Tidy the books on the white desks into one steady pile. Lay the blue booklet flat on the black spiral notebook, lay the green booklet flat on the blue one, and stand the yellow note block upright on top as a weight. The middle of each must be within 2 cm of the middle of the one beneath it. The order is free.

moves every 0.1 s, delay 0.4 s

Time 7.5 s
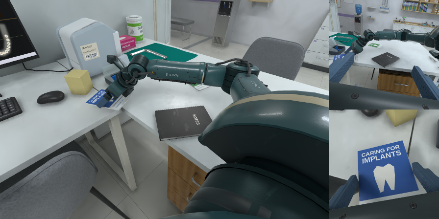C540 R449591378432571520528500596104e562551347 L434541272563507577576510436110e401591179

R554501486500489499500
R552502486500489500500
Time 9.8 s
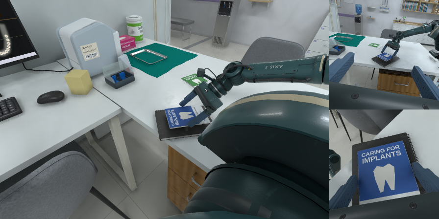C540 R519598358430571488484500599104e602529313 L434541272563508577576510436110e401591179

hold
hold
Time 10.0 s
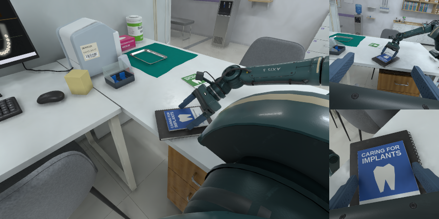C540 R519601358430571489484500599104e602529313 L434541272563508577576511436110e401591179

R500505500501500500510
hold
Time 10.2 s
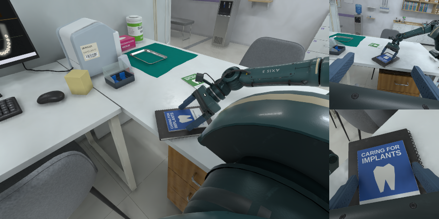C540 R519601358430571489484501599104e601529314 L434541272563507577576511436110e401591179

hold
hold
hold
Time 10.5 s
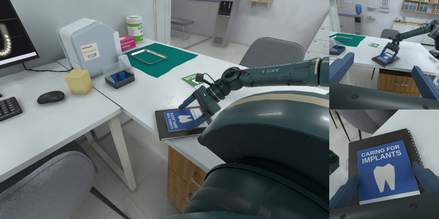C540 R519601358430571489484500599104e601530314 L434541272563507577576511436110e401591179

hold
R501493501
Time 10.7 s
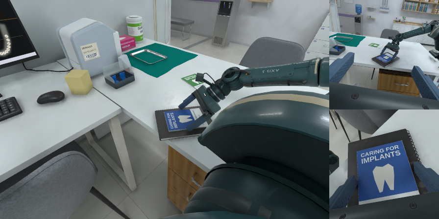C540 R519601358430570489485501599110e601530314 L434541272563507577576511436110e401591179

R501482504501501499500
R501475518501506499500
R502478532500512500500
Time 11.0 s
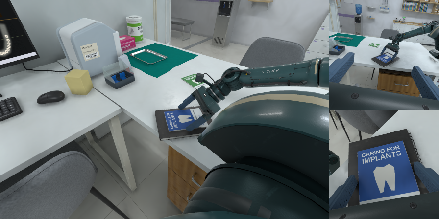C540 R519601358430570489485501599110e601530314 L434541272563507577576511436110e401591179

R504485542500516500500
R506491546500518500500
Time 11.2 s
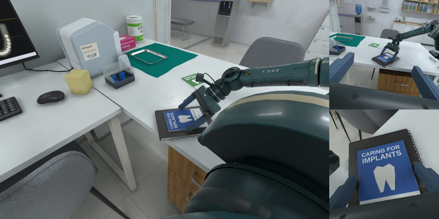C540 R519599358430570489485500599110e602528312 L434541272563508577576510436110e401591179

R507495547500518500500
R509498546500518500500
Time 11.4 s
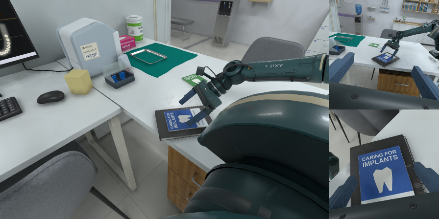C540 R519593363430571493491500600110e602528313 L434541272563507577576511436110e401591179

R510500545501518500500
R512502544501519500500
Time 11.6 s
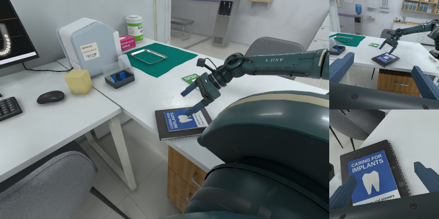C540 R520591373430571502503500600110e600528315 L434541272563508577576511436110e401591179

R513503543500519500500
R515503542500518500500
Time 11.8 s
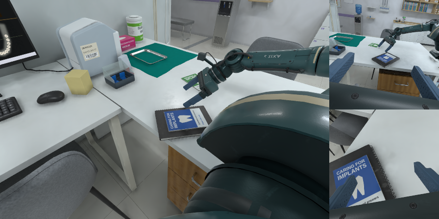C540 R522590383431571511517501599110e599529317 L434541272563508577576511436110e401591179

R517503542500518500500
R518504541500518500500
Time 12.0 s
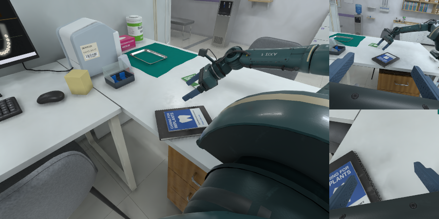C540 R525590393433571521530500595110e597529320 L434541272563508577576511436110e401591179

R519504541501518500500
R521504541501518500500
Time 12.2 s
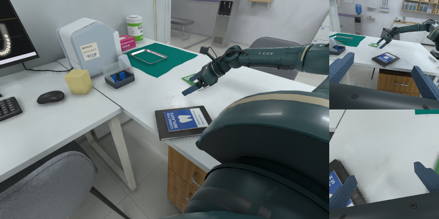C540 R528591402436571530543500590110e595530323 L434541272563508577576511436110e401591179

R522504539500518500500
R522504538500517500500
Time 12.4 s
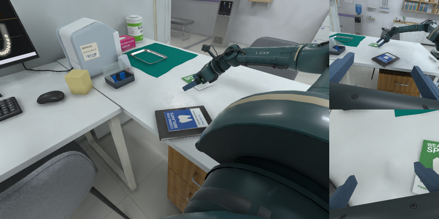C540 R531591411441571538554500584110e593531325 L434541272563508577576511436110e401591179

R520504533500514500500
R516503526500511500500
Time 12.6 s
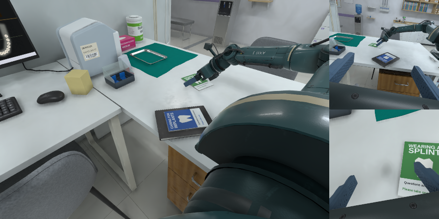C540 R536592420447571546565500576110e591533328 L434541272563508577576510436110e401591179

R509502514
R503500505501502499500
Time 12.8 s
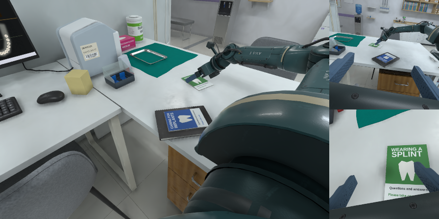C540 R540593428453571553575500566110e588536331 L434541272563508577576511436110e401591179

hold
hold
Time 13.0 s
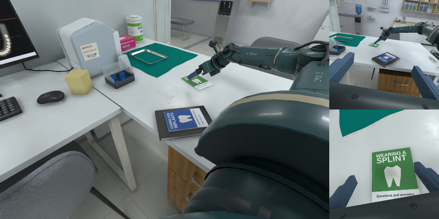C540 R545594435458571557581501559110e586539334 L434541272563508577576510436110e401591179

R498507499500501500500
R495514499500502500500
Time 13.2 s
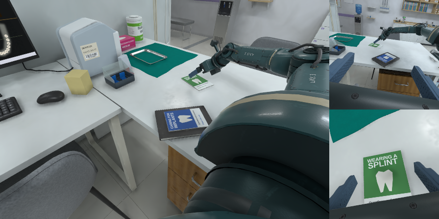C540 R546594437460571558583500556110e585539334 L434541272563508577576510436110e401591179

R494516499
R495515499500501500500
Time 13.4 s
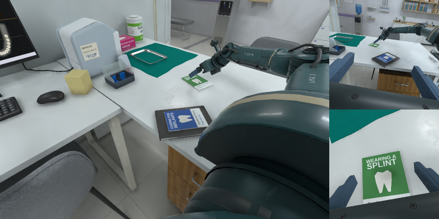C540 R546594437461571559583499556110e585539334 L434541272563508577576511436110e401591179

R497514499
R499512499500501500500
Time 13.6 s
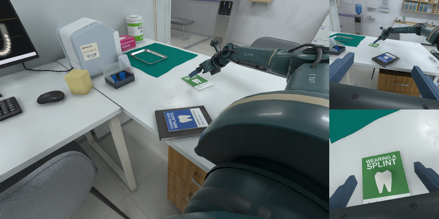C540 R546596437461571559583499555110e585540334 L434541272563508577576511436110e401591179

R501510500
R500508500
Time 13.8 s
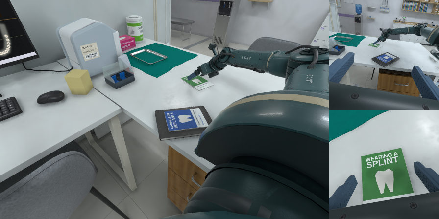C540 R544599437462571559584499554110e584540335 L434541272563508577576510436110e401591179

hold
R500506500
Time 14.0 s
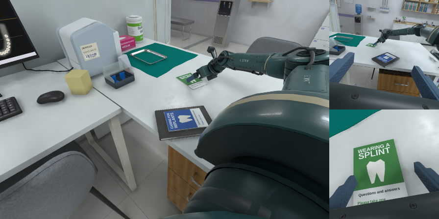C540 R544602437462571560584499554110e584541335 L434541272563508577576510436110e401591179

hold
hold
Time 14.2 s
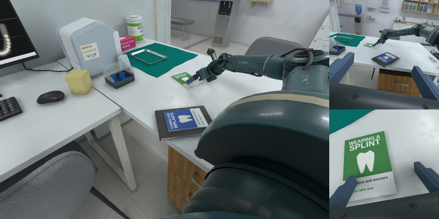C540 R544603437462570560585500553110e583541336 L434541272563507577576511436110e401591179

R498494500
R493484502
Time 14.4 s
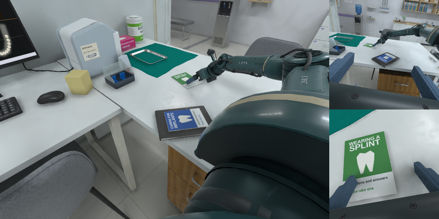C540 R544603437462570560585500553110e583542336 L434541272563507577576511436110e401591179

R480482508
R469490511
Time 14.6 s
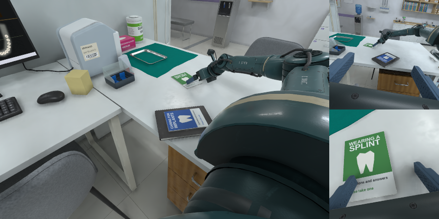C540 R544603437462570560585501553110e583542336 L434541272563507577576511436110e401591179

R470504511
R479511508500501500500
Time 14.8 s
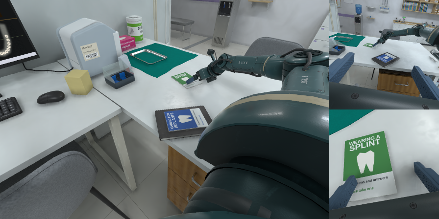C540 R543601437462571560585500553110e584541335 L434541272563508577576510436110e401591179

R488512504
R496511501
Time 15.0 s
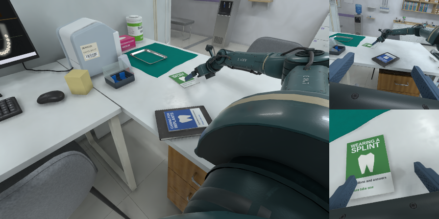C540 R538598439462571560584500554110e580544338 L434541272563507577576511436110e401591179

R500510500e498499501
R501508500
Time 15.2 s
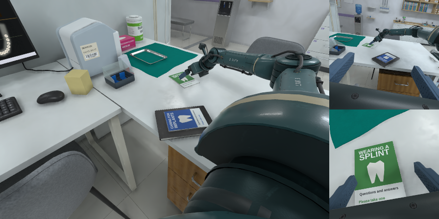C540 R532600441463571560585500553110e577547340 L434541272563508577576510436110e401591179

hold
hold
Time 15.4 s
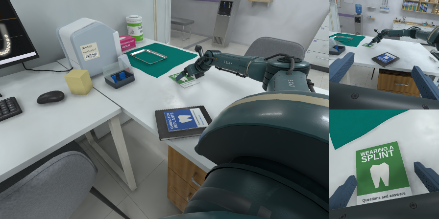C540 R530602442463571560585500553110e576548340 L434541272563508577576510436110e401591179

hold
R500494500
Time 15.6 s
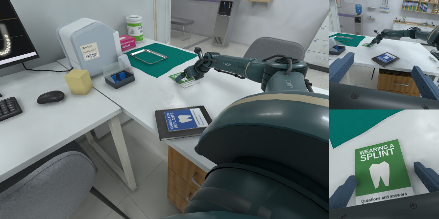C540 R530603442462570560585500553110e576547341 L434541272563507577576511436110e401591179

R498485500
R493488503
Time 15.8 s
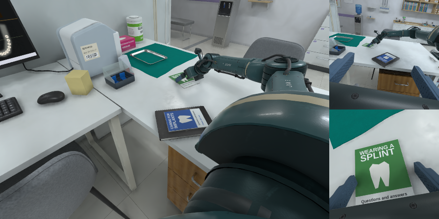C540 R530604442462570561585501553110e576547341 L434541272563507577576511436110e401591179

R490501503
R492511503
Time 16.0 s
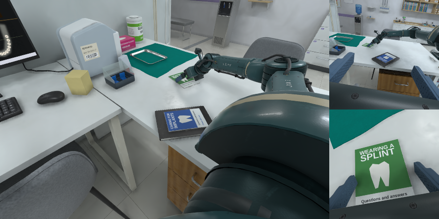C540 R530604442462570560585501553110e576547341 L434541272563507577576511436110e401591179

R497511501
R500509500
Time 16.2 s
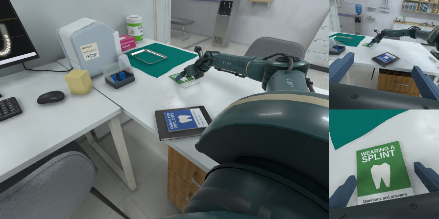C540 R529600442463571560585500553110e576547341 L434541272563508577576511436110e401591179

R500507500
R500505500
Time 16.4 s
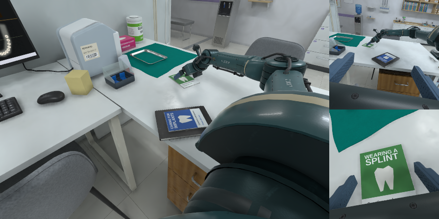C540 R527601443463571560585500553110e574548342 L434541272563508577576510436110e401591178

hold
hold
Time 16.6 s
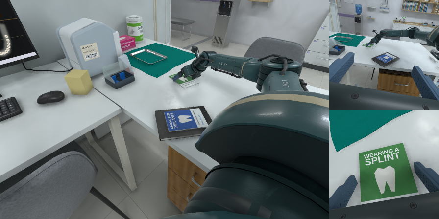C540 R526603443463571560585500553110e573549342 L434541272563508577576511436110e401591179

R500504500499500500484
hold
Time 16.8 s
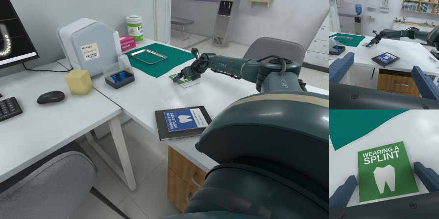C540 R527604443463570561585499553110e573549342 L434541272563507577576511436110e401591179

hold
hold
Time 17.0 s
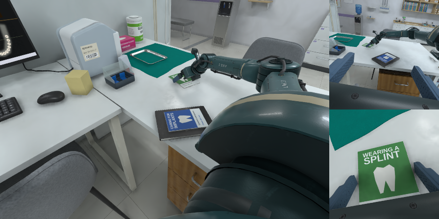C540 R527604443463570561585499553110e573549342 L434541272563507577576511436110e401591179

hold
hold
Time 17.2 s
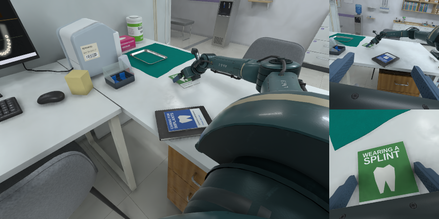C540 R527604443463570561585499552105e573549342 L434541272563507577576511436110e401591179

R499492499
R498480497499498500500
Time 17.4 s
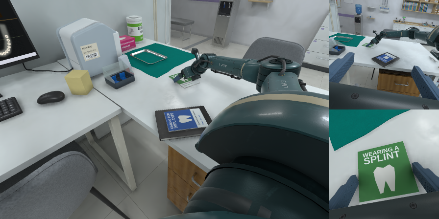C540 R527604443463570561585499552104e573549342 L434541272563507577576511436110e401591179

R495468489500494500500
R491466478500490500500
R488471468500485500500
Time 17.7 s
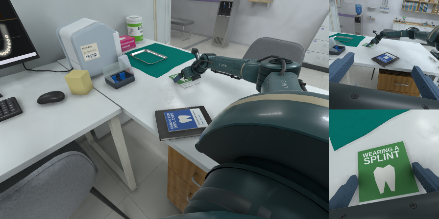C540 R527603443463571560585499553104e574548342 L434541272563508577576510436110e401591178

R487478461500481500500
R487485456500480500500
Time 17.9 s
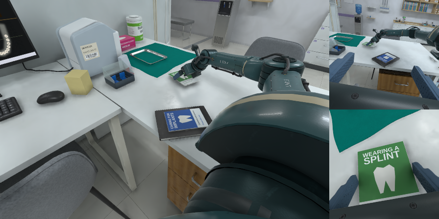C540 R526597441461571559583499556104e576546340 L434541272563508577576510436110e401591179

R488490454500480500500
R490494452500480500500
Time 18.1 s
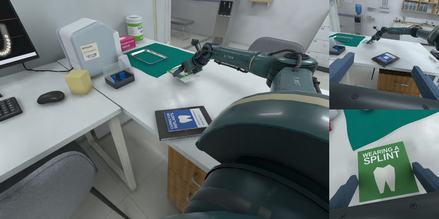C540 R523590435455571555577499564104e580543338 L434541272563508577576511436110e401591179

R492497452499480500500e517488482
R493499451499480500500e516491482
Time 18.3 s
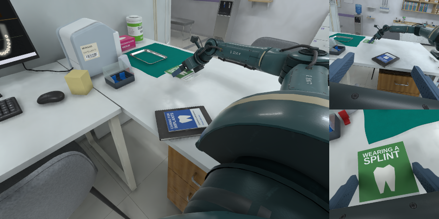C540 R520587425448571548567499574104e585539334 L434541272563507577576511436110e401591179

R494499450500480501500e515492482
R497500448500480500500e514492482
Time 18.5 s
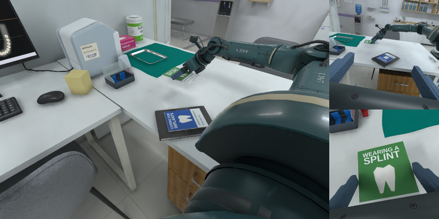C540 R518585415442571540555499583104e589535330 L434541272563507577576510436110e401591179

R499501448499480500500
R500503448499480500500
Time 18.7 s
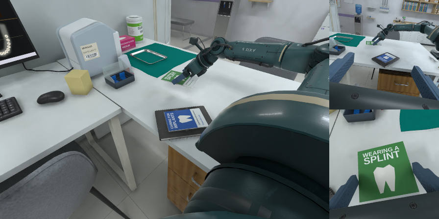C540 R517585405437571531543499590104e592533327 L434541272563507577576510436110e401591179

R502506447500480500500
R505510447500481500500
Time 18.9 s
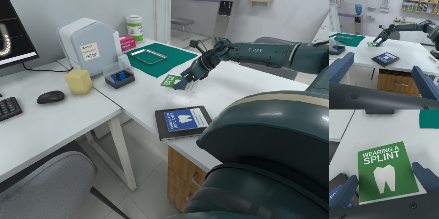C540 R516585394433571521529499596104e596531323 L434541272563507577576510436110e401591179

R506514448500482500500
R506520458499485500500
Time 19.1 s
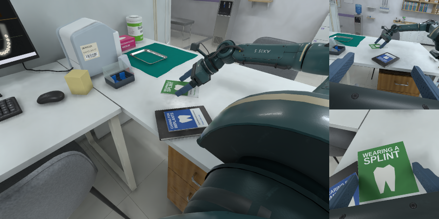C540 R516585382430571511515500599104e598530319 L434541272563507577576510436110e401591179

R505524473499489500500
R503524486
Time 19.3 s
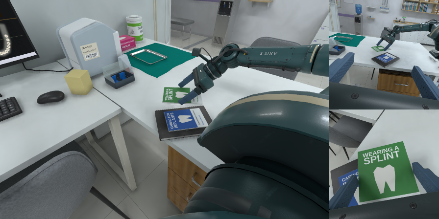C540 R517587371430571501501499600104e601528315 L434541272563507577576510436110e401591179

R500519495500498500500
R500513499
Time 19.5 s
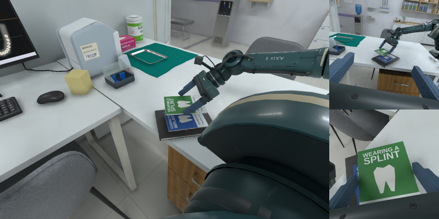C540 R518591362430571493489500599104e602528312 L434541272563507577576511436110e401591179

R500508501
hold
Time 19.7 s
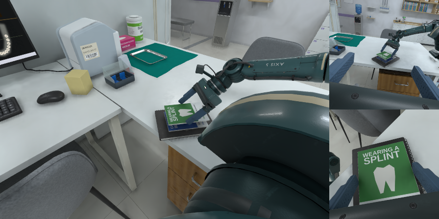C540 R519596358430571489484500599104e602529312 L434541272563508577576510436110e401591179

R500502500
hold
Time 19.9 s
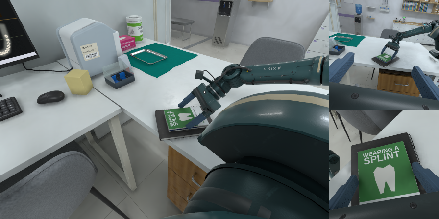C540 R519599358430571488484500599104e602529313 L434541272563508577576510436110e401591179

hold
R500502500501500500510
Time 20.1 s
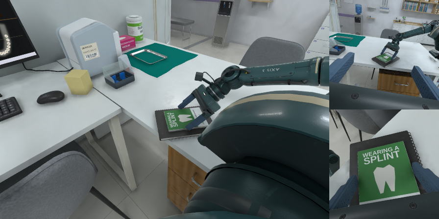C540 R519600358430571488484501599104e601529314 L434541272563508577576511436110e401591179

hold
hold
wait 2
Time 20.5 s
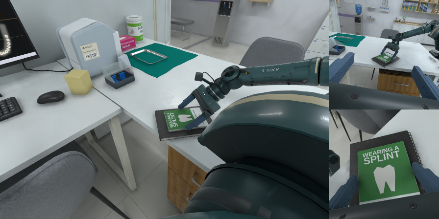C540 R519600358430571488484500599105e601529314 L434541272563507577576511436110e401591179

hold
R500487500
